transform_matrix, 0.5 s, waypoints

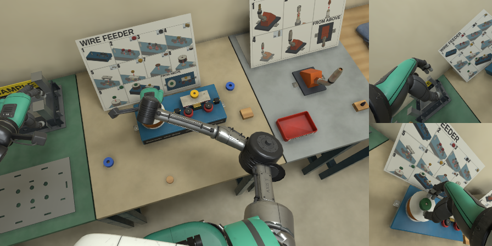R 581 -77 132, 2 -1 -100, 99 -16 2, 39, tips 14 20 125, 25 72 125, 6 75 126, -10 41 56, -22 42 51. L 566 219 322, 37 -7 -93, -91 20 -37, 64, tips 15 -7 125, 24 -86 126, 7 -87 126, -10 -40 66, -21 -39 60. Camera 111 -97 986, 41 -9 -91, -28 -96 -3
right matrix: 0.157 0.987 0.020 0.581 0.988 -0.157 -0.008 -0.077 -0.005 0.021 -1.000 0.132; gripper: 0.039; thumb: 0.014 0.020 0.125; index: 0.025 0.072 0.125; middle: 0.006 0.075 0.126; ring: -0.010 0.041 0.056; little: -0.022 0.042 0.051
left matrix: -0.214 -0.905 0.367 0.566 -0.977 0.201 -0.074 0.219 -0.006 -0.375 -0.927 0.322; gripper: 0.064; thumb: 0.015 -0.007 0.125; index: 0.024 -0.086 0.126; middle: 0.007 -0.087 0.126; ring: -0.010 -0.040 0.066; little: -0.021 -0.039 0.060

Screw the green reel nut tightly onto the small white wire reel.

right matrix: 0.157 0.988 0.013 0.509 0.988 -0.157 -0.006 -0.126 -0.004 0.014 -1.000 0.207; gripper: 0.081; thumb: 0.015 -0.001 0.125; index: 0.024 0.095 0.125; middle: 0.006 0.095 0.126; ring: -0.010 0.041 0.063; little: -0.021 0.039 0.059
left matrix: -0.214 -0.905 0.367 0.566 -0.977 0.201 -0.074 0.219 -0.007 -0.375 -0.927 0.322; index: 0.024 -0.087 0.126; little: -0.021 -0.039 0.059
